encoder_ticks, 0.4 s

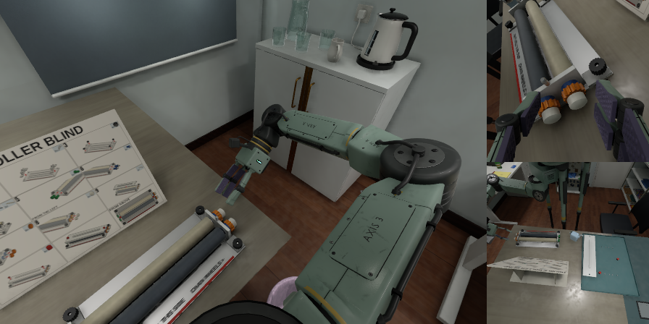R joints 50 99 -108 89 -27 88 -78, 632 57 830, -60 54 -59, 80 40 -45, 58. Torso joints 614. Base. Head 2 45. Camera 237 3 1347, 71 2 -70, 3 -100 0
2616,3179,815,3065,1736,3055,1162,58,614,0,0,2048,2068,2557

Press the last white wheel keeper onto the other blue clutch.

2631,3332,800,3220,1688,2890,1544,58,614,0,0,2048,2070,2557
